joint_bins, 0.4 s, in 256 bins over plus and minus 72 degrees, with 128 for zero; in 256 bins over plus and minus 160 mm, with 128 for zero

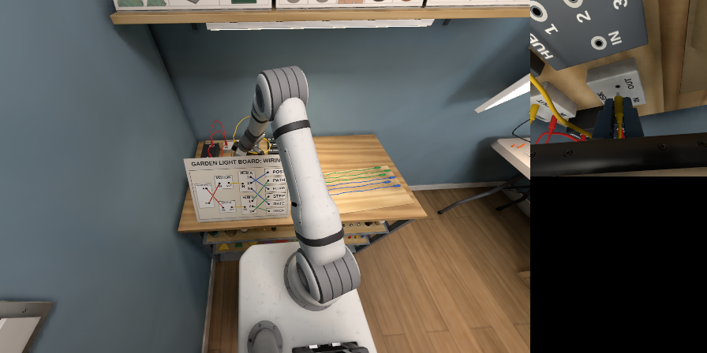R joints -15 46 101 64 31 -115, 620 260 92, 14 52 -84, -96 26 0, 11. Torso joints 520. Base. Camera -2 145 772, 59 -4 -80, -7 -100 0

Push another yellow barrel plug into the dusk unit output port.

128 131 127 132 127 124 0 128 128 128 128
